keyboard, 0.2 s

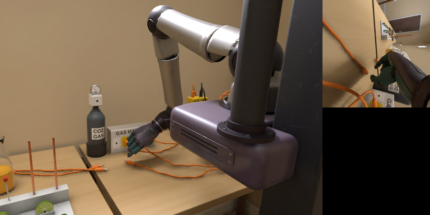R -95 420 887, -56 77 30, -49 -2 -87, 11, tips 15 28 124, 15 66 125, 6 43 73, -10 40 66, -22 39 60. Base. Camera 1253, 1 25 97, 100 -4 0

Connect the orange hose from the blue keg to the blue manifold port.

> f1 x1
